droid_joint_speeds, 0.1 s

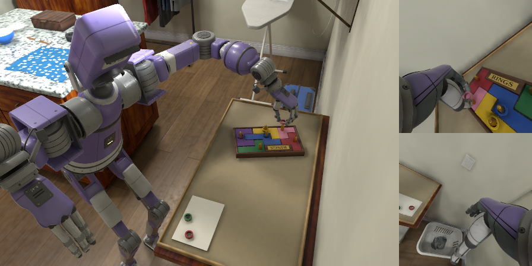R joints 116 87 -42 125 -86 99 -143, 378 -338 298, 0 0 -100, 100 0 0, 96, tips 15 -12 123, 21 106 124, 4 106 125, -13 107 122. L joints 130 86 -104 99 73 -54 29, 511 475 87, 0 0 -100, -98 -19 0, 18, tips 15 -30 125, 25 -63 126, 6 -63 125, -10 -42 56. Torso joints 408. Base. Camera 818 -436 854, -47 58 -67, 81 59 -5

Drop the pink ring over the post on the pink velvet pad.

[0.00, 0.00, 0.00, 0.00, 0.00, 0.00, 0.01, 0.00, 0.000, 0.000, 0.000, 0.000, 0.000, 0.000, 0.000, 0.000, 0.000, 0.000, 0.000, 0.000, -0.02, 0.01, -0.01, -0.03, 0.01, 0.04, -0.04, 0.97, 0.000, 0.000, 0.000, 0.000, 0.000, 0.000, 0.000, 0.000, 0.000, 0.000, 0.000, 0.000, 0.000, 0.000, 0.000, 0.00]
